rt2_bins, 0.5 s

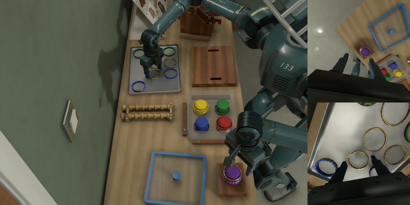R 484 -382 24, 0 0 -100, -91 -40 0, 72. L 450 309 247, -1 0 -100, 25 -97 0, 60. Base. Camera 816 716 1209, -17 -60 -78, -92 37 -8

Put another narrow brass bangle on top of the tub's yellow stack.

0 128 128 122 128 128 128 88 128 128 128 128 128 128 115 128 128 128
